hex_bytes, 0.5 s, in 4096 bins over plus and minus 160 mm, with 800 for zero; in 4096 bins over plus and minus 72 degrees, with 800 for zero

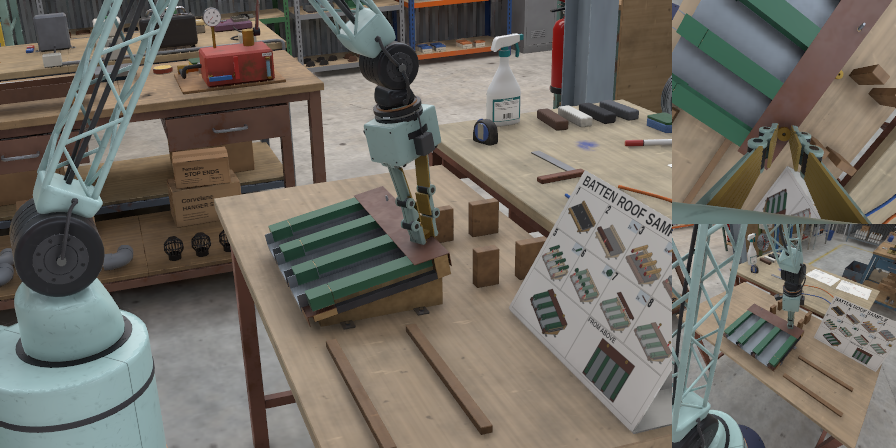R 131 676 1582, 17 98 5, 72 -16 68, 23. Base. Camera 816, -2 38 92, 100 6 0

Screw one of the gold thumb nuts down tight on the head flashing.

7FC7FD8027F7801CD5EB6800800800
